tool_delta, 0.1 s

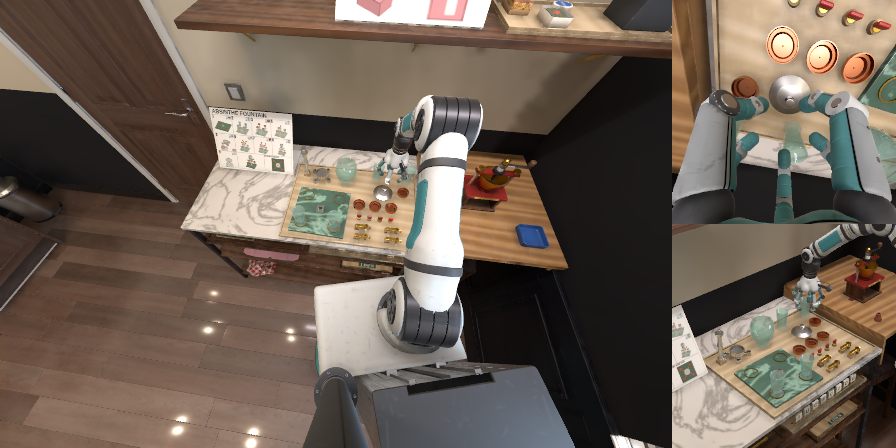R 254 769 708, 1 100 4, -68 -2 73, 68, tips 0 -42 147, 40 -13 147, 25 34 147, -24 34 147, -40 -13 147. Base. Camera 1792, 0 86 50, 100 0 0

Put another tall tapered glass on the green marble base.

R448493501500499500501t500500500i500500500m500500500r500500500l501499500 B500500500
